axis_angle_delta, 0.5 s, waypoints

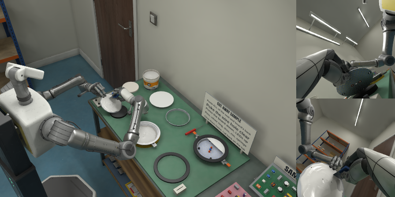R 621 -9 118, -3 82 -58, -5 57 82, 3, tips 17 41 134, 26 59 135, 8 60 135, -11 46 60. L 581 72 99, 8 -95 -29, -3 29 -96, 0, tips 17 -40 133, 25 -52 135, 7 -51 134, -11 -47 60. Base. Camera -311 -1176 1402, 55 51 -66, 68 -73 0

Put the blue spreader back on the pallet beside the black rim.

right position: 0.8 -7.3 -3.4; rotation: -0.99 -0.13 -0.01 6.1; gripper: 0.0; thumb: -0.2 4.6 -2.8; index: -0.7 -2.9 -1.7; middle: -0.3 -1.9 -1.0; ring: 0.0 0.0 0.0
left position: 0.0 0.0 0.1; rotation: -0.31 -0.95 -0.04 0.2; thumb: -0.2 -4.5 -2.7; index: -0.8 2.3 -1.3; middle: -0.3 1.8 -1.2; ring: 0.0 0.0 0.0
base: 0.0 0.0 0.0
